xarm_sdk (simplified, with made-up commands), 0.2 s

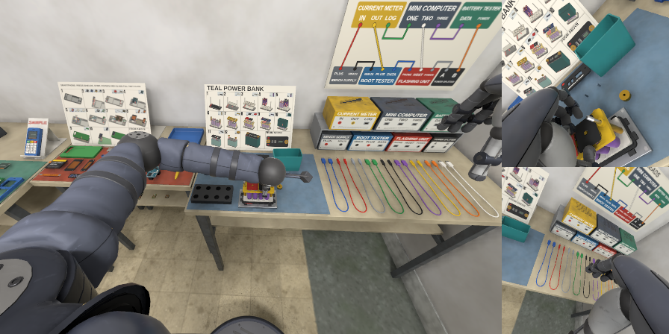R 444 -193 440, 0 0 -100, 100 0 0, 96, tips 15 -12 123, 21 106 124, 4 106 125, -13 107 122, -28 104 102. L 548 131 81, -1 11 -99, -95 -31 -2, 26, tips 16 -18 106, 16 -75 107, 6 -43 74, -10 -40 65, -21 -39 59. Base. Camera 126 28 620, 66 24 -71, 34 -94 0
right.set_servo_cartesian([444.5, -192.6, 439.8, -180.0, 0.0, 90.0])
right.set_gripper_position(850)
right.move_thumb(14.9, -12.0, 123.1)
right.move_index(21.1, 105.7, 124.2)
right.move_middle(3.9, 106.2, 125.3)
right.move_ring(-12.6, 106.7, 121.6)
right.move_little(-28.2, 104.4, 102.2)
left.set_servo_cartesian([547.9, 130.7, 80.8, -178.6, 6.2, -71.9])
left.set_gripper_position(228)
left.move_thumb(15.9, -18.4, 106.3)
left.move_index(16.4, -75.3, 107.4)
left.move_middle(6.2, -43.2, 73.9)
left.move_ring(-10.0, -39.7, 64.6)
left.move_little(-21.2, -39.2, 59.2)
base.move(0.0, 0.0, 0.0)

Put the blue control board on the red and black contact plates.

left.set_servo_cartesian([549.2, 133.2, 97.7, -178.6, 6.2, -71.9])
left.set_gripper_position(258)
left.move_thumb(15.9, -14.4, 108.3)
left.move_index(15.4, -79.3, 109.4)
left.move_middle(6.2, -43.7, 73.4)
left.move_ring(-10.0, -39.7, 65.6)
left.move_little(-20.9, -39.2, 59.1)
base.move(0.1, 0.0, 0.0)
